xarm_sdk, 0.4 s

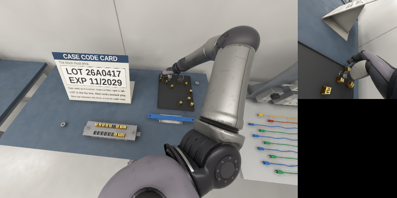R 505 -330 73, 0 0 -100, 76 66 0, 11, tips 12 23 105, 13 56 105, 5 36 62, -8 34 55. Base. Head -25 59. Camera 113 -30 641, 46 -21 -86, -42 -91 0
arm.set_servo_cartesian([504.6, -329.7, 72.8, 179.9, -0.2, 131.0])
arm.set_gripper_position(114)
arm.move_thumb(12.4, 22.5, 104.9)
arm.move_index(12.7, 55.7, 105.1)
arm.move_middle(5.4, 36.3, 62.1)
arm.move_ring(-8.1, 34.2, 55.1)
base.move(0.0, 0.0, 0.0)
head.move(-24.6, 59.4)

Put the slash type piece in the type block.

arm.set_servo_cartesian([521.5, -362.9, 55.6, 179.9, -0.4, 143.1])
arm.set_gripper_position(118)
arm.move_thumb(12.4, 22.6, 104.9)
arm.move_index(12.5, 56.2, 105.0)
arm.move_middle(5.4, 36.4, 61.8)
base.move(0.1, 0.0, 0.0)
